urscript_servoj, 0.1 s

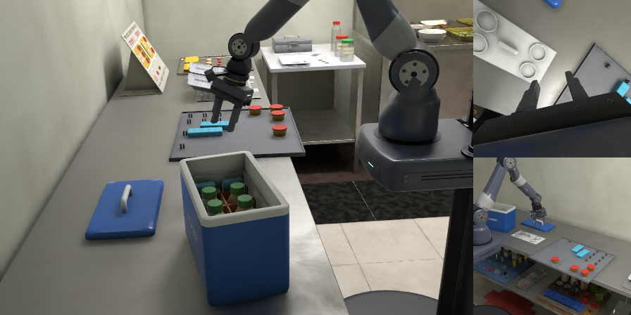R joints 18 38 95 8 29 -74, 530 -140 153, 30 -3 -95, 72 -65 24, 50. Torso joints 582. Base. Camera 541 1224 629, -3 -92 -39, -100 5 -4
servoj([0.3220, 0.6691, 1.6662, 0.1418, 0.5118, -1.2925])
rq_move(140)
set_torso([0.582])
set_base([0.000, 0.000, 0.0000])

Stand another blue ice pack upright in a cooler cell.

servoj([0.4436, 0.7269, 1.6243, 0.2661, 0.4775, -1.3928])
